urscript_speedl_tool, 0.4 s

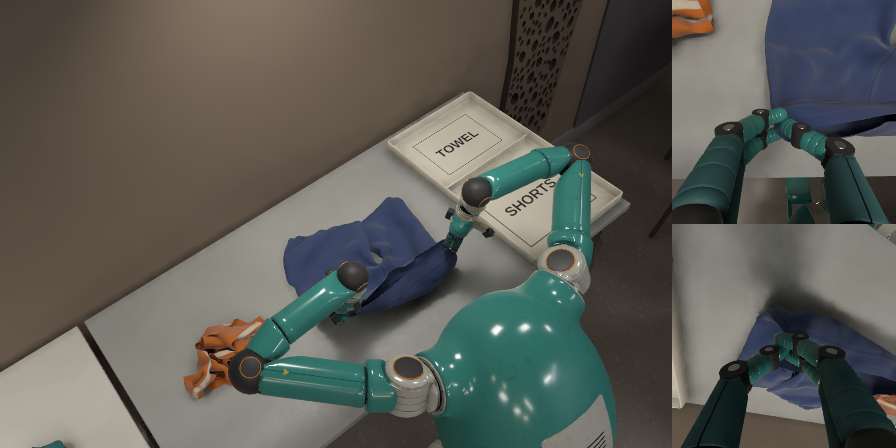R 212 1420 1080, -18 98 9, -44 0 -90, 0, tips 0 -2 145, 12 -2 144, -12 8 149. L -78 1423 878, -13 97 20, 82 -1 57, 0, tips 0 4 142, 12 -5 145, -12 -7 145. Base. Camera 2367, -6 77 63, 100 7 0

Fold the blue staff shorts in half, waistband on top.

speedl(in_tool([-0.077, -0.035, -0.068, 0.04, -0.21, 0.12]), a=5) # right
rq_move(255) # right
set_thumb([0.000, 0.000, 0.000]) # right
set_index([0.000, 0.000, 0.000]) # right
set_middle([0.000, 0.000, 0.000]) # right
speedl(in_tool([0.089, 0.005, -0.062, 0.00, 0.18, 0.00]), a=5) # left
rq_move(255) # left
set_thumb([0.000, 0.000, 0.000]) # left
set_index([0.000, 0.000, 0.000]) # left
set_middle([0.000, 0.000, 0.000]) # left
set_base([0.000, 0.000, 0.000])
